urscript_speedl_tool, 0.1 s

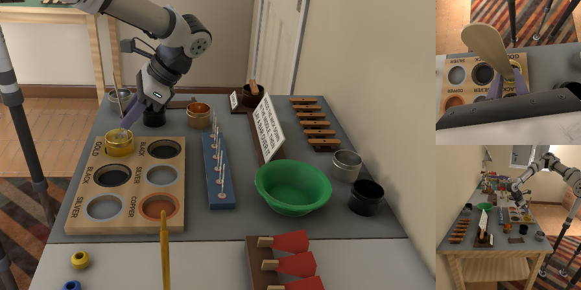R -175 431 700, -60 79 -11, -20 -2 98, 23. Base. Camera 529, 3 57 82, 100 -5 0

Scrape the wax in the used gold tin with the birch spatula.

speedl(in_tool([0.004, -0.012, 0.003, -0.42, -0.03, 0.59]), a=5)
rq_move(255)
set_base([0.000, 0.000, 0.00])
